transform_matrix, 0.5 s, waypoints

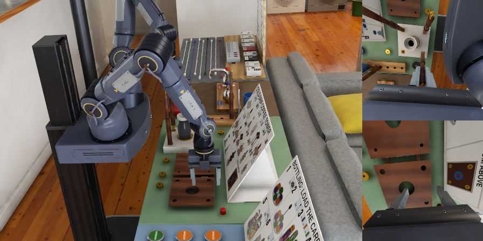R 411 -280 60, 0 0 -100, 100 -1 0, 75. L 258 147 248, -1 0 -100, -100 2 1, 12. Base. Camera 474 -1479 933, -10 88 -46, 99 7 -7
right matrix: 0.006 1.000 0.002 0.411 1.000 -0.006 -0.002 -0.280 -0.002 0.002 -1.000 0.060; gripper: 0.075
left matrix: -0.024 -1.000 -0.009 0.258 -1.000 0.024 0.002 0.147 -0.002 0.009 -1.000 0.248; gripper: 0.012
base: 0.000 0.000 0.000

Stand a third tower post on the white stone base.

right matrix: 0.006 1.000 0.002 0.411 1.000 -0.006 -0.001 -0.280 -0.001 0.002 -1.000 0.061
left matrix: -0.024 -1.000 -0.008 0.258 -1.000 0.024 0.003 0.147 -0.003 0.008 -1.000 0.237; gripper: 0.000
